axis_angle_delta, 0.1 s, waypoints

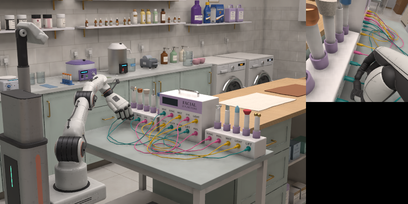R 726 341 42, 40 1 -92, -10 -99 -5, 0, tips 24 56 154, 27 77 157, 9 64 90, -15 61 81, -31 59 73. Base. Camera -1011 -1597 746, 69 69 -22, 70 -71 0

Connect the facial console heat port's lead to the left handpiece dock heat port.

position: 0.2 -0.2 -0.1; rotation: -0.58 -0.13 0.81 0.4; thumb: 0.0 0.2 -0.1; index: 0.0 -0.3 -0.1; middle: 0.0 0.0 -0.1; ring: 0.0 0.0 -0.2; little: 0.1 0.0 0.0
base: 0.1 0.0 0.0
